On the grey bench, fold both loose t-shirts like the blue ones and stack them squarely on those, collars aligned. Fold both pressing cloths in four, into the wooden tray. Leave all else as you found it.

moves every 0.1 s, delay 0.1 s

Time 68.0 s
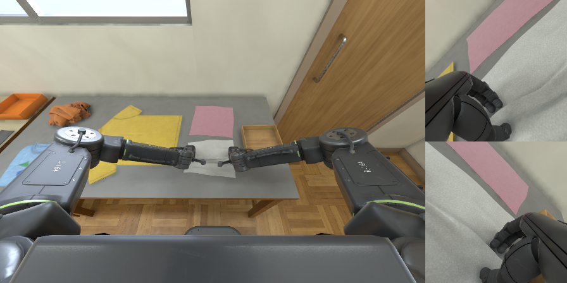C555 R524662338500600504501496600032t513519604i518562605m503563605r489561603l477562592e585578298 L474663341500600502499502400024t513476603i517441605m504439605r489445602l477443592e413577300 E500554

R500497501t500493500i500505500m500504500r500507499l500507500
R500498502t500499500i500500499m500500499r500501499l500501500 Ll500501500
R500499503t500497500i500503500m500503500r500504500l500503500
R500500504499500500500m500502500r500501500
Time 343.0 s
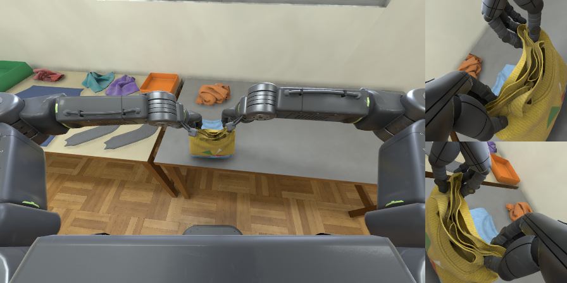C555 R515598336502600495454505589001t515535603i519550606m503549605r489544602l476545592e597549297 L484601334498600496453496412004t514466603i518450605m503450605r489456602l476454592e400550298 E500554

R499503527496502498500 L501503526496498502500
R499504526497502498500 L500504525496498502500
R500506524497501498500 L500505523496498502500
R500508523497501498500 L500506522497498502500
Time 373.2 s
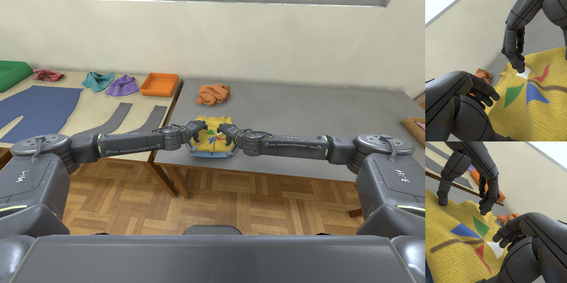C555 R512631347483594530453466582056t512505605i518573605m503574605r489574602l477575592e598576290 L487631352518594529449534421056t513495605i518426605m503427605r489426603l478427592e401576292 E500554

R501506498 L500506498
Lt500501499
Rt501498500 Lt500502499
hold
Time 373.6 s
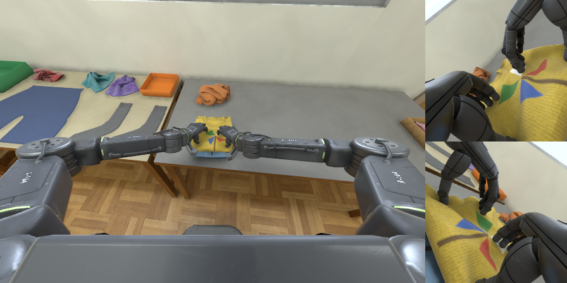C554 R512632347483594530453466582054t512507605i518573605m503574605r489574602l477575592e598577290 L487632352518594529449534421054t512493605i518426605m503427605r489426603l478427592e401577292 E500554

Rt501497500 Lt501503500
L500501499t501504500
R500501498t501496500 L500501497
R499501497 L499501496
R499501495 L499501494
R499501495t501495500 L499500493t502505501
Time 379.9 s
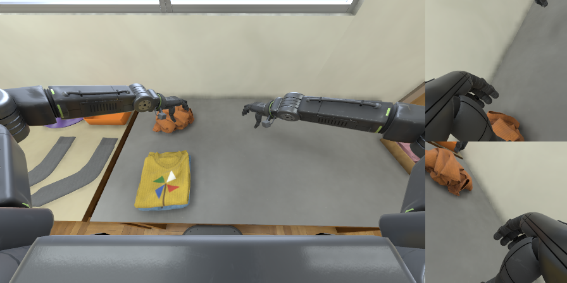C555 R541613359490598515446482582065t513500604i518578605m503578605r489579602l476580590e610549284 L464612367511599513435517426065t513499604i518422605m503422605r489421602l477420590e396544294 E500554

hold
hold
hold
hold
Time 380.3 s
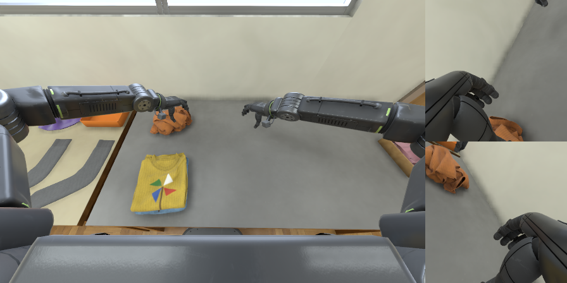C555 R541612359491598515446482582065t513500604i518578605m503578605r489579602l476580590e610549285 L464612368512598513435518426065t513499604i518422605m503422605r489421602l477420590e397544295 E500554

hold
hold
hold
hold
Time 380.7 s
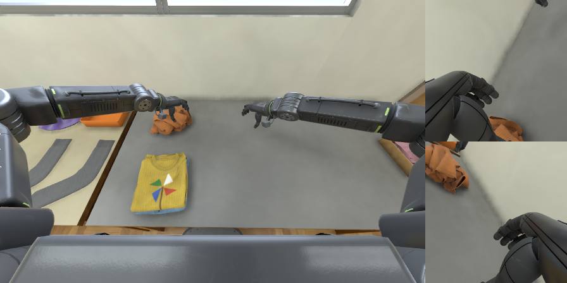C555 R541613359490598515446482582065t513500604i518578605m503578605r489579602l476580590e610549285 L464612368512598513435517426065t513499604i518422605m503422605r489421602l477420590e397544295 E500554

hold
hold
hold
B502501508
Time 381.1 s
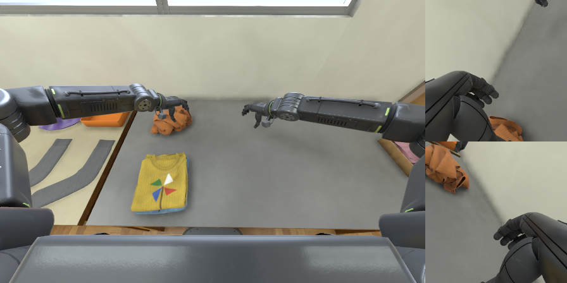C555 R541612359490598515446482582065t513500604i518578605m503578605r489579602l476580590e610549285 L464612368512598513435517426065t513499604i518422605m503422605r489421602l477420590e397544295 E500554

B504502523
B507504541
B510505554
B512506563
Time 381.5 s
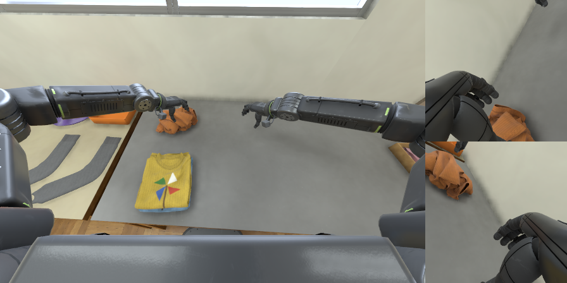C555 R541612360490598515446482582065t513500604i518578605m503578605r489579602l476580590e607549289 L464612368511598513435517426065t513499604i518422605m503422605r489421602l477420590e394544294 E500554

B512507566
B511507564
B510506556
B508504543
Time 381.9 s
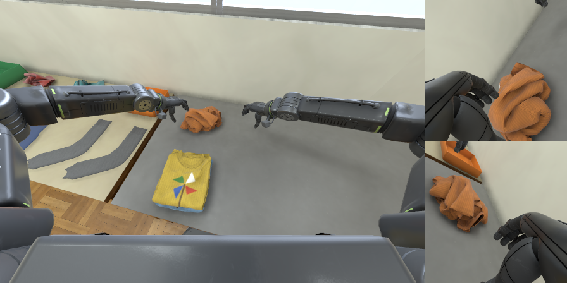C555 R541612359491598515446483582065t513500604i518578605m503578605r489579602l476580590e609549287 L464612368512598513435517426065t513499604i518422605m503422605r489421602l477420590e395544293 E500554

B504503526
hold
hold
hold
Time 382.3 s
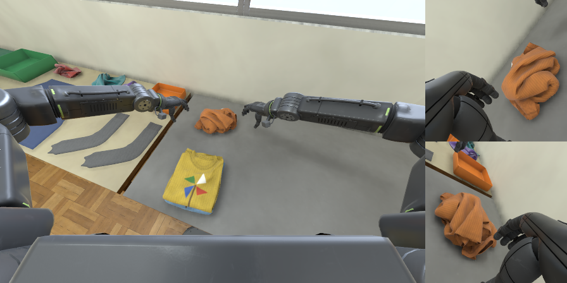C555 R541612359491598515446483582065t513500604i518578605m503578605r489579602l476580590e611549285 L464612368512598513435518426065t513499604i518422605m503422605r489421602l477420590e397544294 E500554

hold
hold
hold
hold
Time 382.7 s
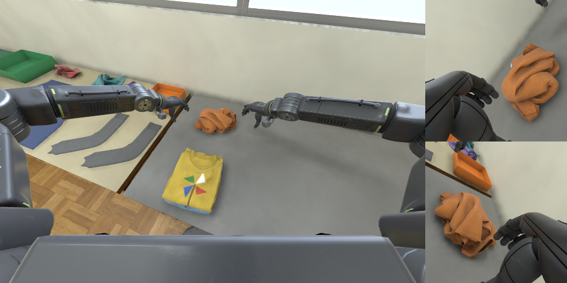C555 R541612359490598515446482582065t513500604i518578605m503578605r489579602l476580590e610549285 L464612368512598513435517426065t513499604i518422605m503422605r489421602l477420590e397544295 E500554

hold
R498499501501502500500 L502501500500498500500
R495500504501505500500t500501500i500499500m500499500r500499500 L504504502500496500500t500499500i500501500m500501500r500501500l500501500
R493500507502507500500 L505508505501494500500
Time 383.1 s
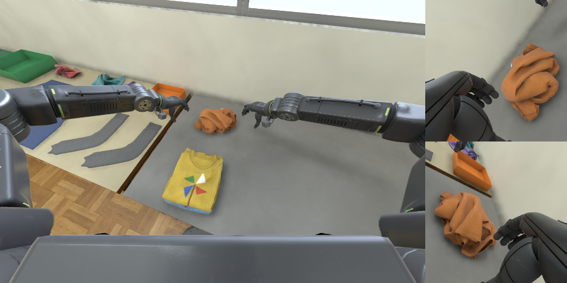C555 R541612360491598515447482583065t513500604i518578605m503578605r489579602l476580590e610549286 L464612368511598513436517426065t513499604i518422605m503422605r489421602l477420590e397544295 E500554

R491500510502509501500r500498500l500499500 L506510506501493500500t500498500i500502500m500502500r500502500l500501501
R491500512503511501500t500501500m500499500 L507512507501491499500l500502501
R489500513504513502500t500501500i500499500l500499501 L508513508501490499500t500498500i500502500m500502500r500502500l500501501
R489501514504514501500t500506500i500496500m500498500 L509514509501489499500
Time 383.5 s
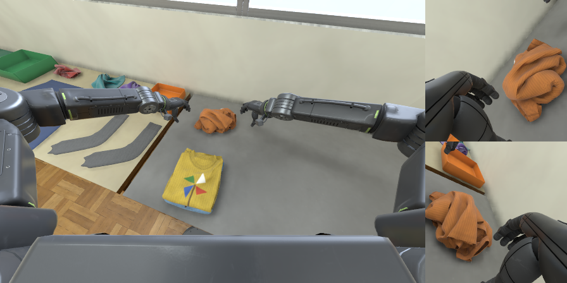C555 R539613363492598518454480587064t513501604i518577605m503577605r489577602l477578590e608552288 L466615370511598514441518421062t513498604i518423605m503423605r489422602l477422590e399547297 E500554

R488502516504514501500t500502500i500498500m500498500r500498500l500498501 L509515509502489500500t500498500i500502500m500502500r500502500l500501500
R489502517504515501500t500505500i500497500 L510516509502488500500r500502500
R488503518504516502500t500501500i500499500m500498500r500498500 L511517510502488499500t500498500i500502500m500502500r500502500l500502501
R489503518504516502500t500500501 L511517510502487499500t500494500r500502500
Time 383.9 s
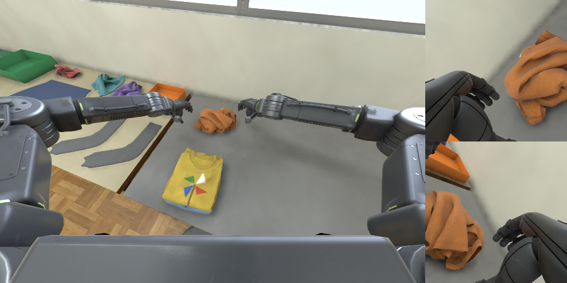C555 R535613368494597523469476592058t513505604i518574605m503576605r489576602l476577591e603556292 L469621374509598516451519415059t513496604i518425605m503425605r489425602l477425592e402554299 E500554

R489504519505516501500t500499500i500499500m500498500r500498500l500499500 L511517510501488499500t500498500i500502500m500502500
R490504519505516501500t500501500e475511516 L510517509500490500500
R490506518504515501500l500499500 L511517509499494501500r500501500
R492507518502514501500t500503500i500497500m500498500 L510517508498497501500
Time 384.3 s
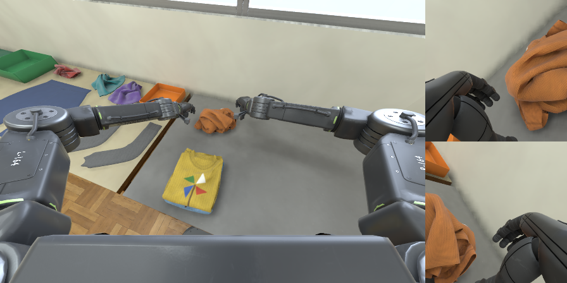C555 R531615376497596529489471595055t513506605i518573605m503573605r489574602l477575591e594562298 L473627378507598518465519409054t513493604i518427605m503427605r489426602l477425592e409563302 E500554

R493509517500512500500t500501500i500499500m500499500r500499500l500499500 L509516508498499501500e521503511
R494511516498510500500 L508514507497500501500e520503510
R495512515498509500500 L508512506e519503509
R496512512498507500500 L507511505498500501500
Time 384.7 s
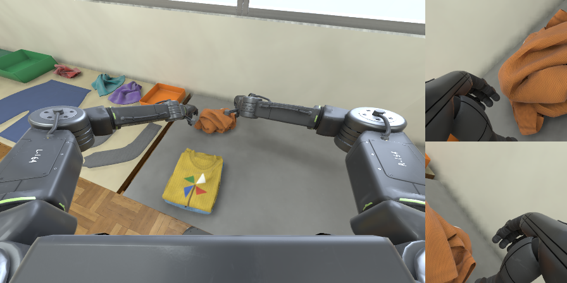C555 R529618381500596529501471596052t513507605i518572605m503572605r489573602l477574591e588564301 L476632380506599516466517408054t513494604i518427605m503427605r489427602l477425592e413564304 E500554

R496511510498506500500 L506509503498500501500
R497508506 L504505502
hold
L500500499
